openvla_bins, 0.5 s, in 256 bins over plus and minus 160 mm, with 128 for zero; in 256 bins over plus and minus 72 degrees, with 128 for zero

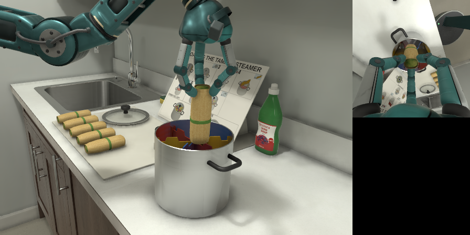R 50 -58 605, -2 92 38, -91 -17 38, 25, tips 0 -22 151, 19 11 151, -15 9 150. Camera 449, 2 -94 -35

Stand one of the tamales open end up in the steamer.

125 159 149 123 128 129 16 128 128 128 127 128 128 128 128 128
